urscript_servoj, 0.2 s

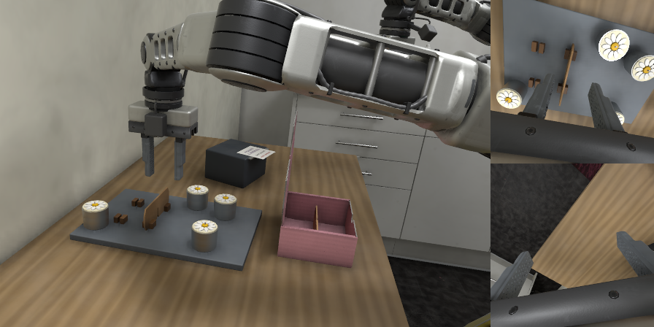R joints 115 34 -90 105 -67 98 -108, 389 -108 243, 0 0 -100, 0 100 0, 110. L joints 108 52 -117 72 -75 82 -37, 518 386 102, -1 -1 -100, -79 -61 1, 45. Torso joints 365. Base. Camera -68 733 374, 69 -64 -35, -66 -75 7
servoj([2.0005, 0.5979, -1.5770, 1.8301, -1.1655, 1.7039, -1.8827]) # right
rq_move(0) # right
servoj([1.8825, 0.9152, -2.0462, 1.2562, -1.3104, 1.4230, -0.6388]) # left
rq_move(151) # left
set_torso([0.365])
set_base([0.000, 0.000, 0.0000])

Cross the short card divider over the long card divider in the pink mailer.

servoj([1.8647, 0.8980, -2.0448, 1.2245, -1.3130, 1.4087, -0.6518]) # left
set_base([0.000, 0.000, -0.0003])
